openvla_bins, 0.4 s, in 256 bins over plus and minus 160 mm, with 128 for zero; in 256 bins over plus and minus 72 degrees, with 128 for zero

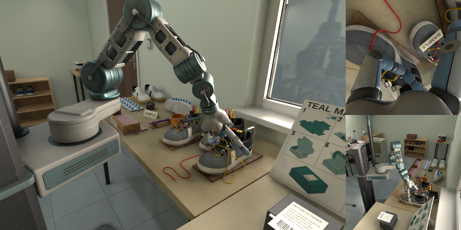R 188 104 781, 35 77 54, 75 -57 33, 0, tips 0 -7 128, 123 0 139, 0 8 128, -124 0 138. Base. Camera 456, 0 -94 -35

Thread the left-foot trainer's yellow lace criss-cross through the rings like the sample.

123 124 135 128 128 128 0 128 130 127 121 128 133 128 125 127 135 128 133 128 128 128
